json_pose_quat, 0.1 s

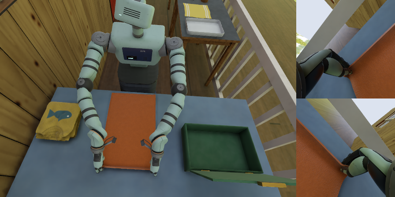R 778 -141 828, 14 0 -99, 99 0 14, 0, tips 11 36 103, 18 47 104, 4 48 105. L 784 130 829, 14 0 -99, -99 0 -14, 0, tips 13 -32 105, 17 -42 105, 2 -42 105. Base. Camera 878 65 1697, -53 2 -85, -4 100 5
{"right": {"position": [0.778, -0.141, 0.828], "rotation": [0.050, 0.706, 0.705, 0.048], "gripper": 0.000, "thumb": [0.011, 0.036, 0.103], "index": [0.018, 0.047, 0.104], "middle": [0.004, 0.048, 0.105]}, "left": {"position": [0.784, 0.130, 0.829], "rotation": [0.049, -0.705, 0.705, -0.051], "gripper": 0.000, "thumb": [0.013, -0.032, 0.105], "index": [0.017, -0.042, 0.105], "middle": [0.002, -0.042, 0.105]}, "base": [0.000, 0.000, 0.000]}

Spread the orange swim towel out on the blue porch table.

{"right": {"position": [0.778, -0.142, 0.828], "gripper": 0.006, "thumb": [0.013, 0.028, 0.105], "index": [0.018, 0.051, 0.105], "middle": [0.003, 0.052, 0.106]}, "left": {"position": [0.784, 0.131, 0.829], "gripper": 0.005, "thumb": [0.013, -0.027, 0.104], "index": [0.018, -0.053, 0.106], "middle": [0.003, -0.052, 0.105]}}
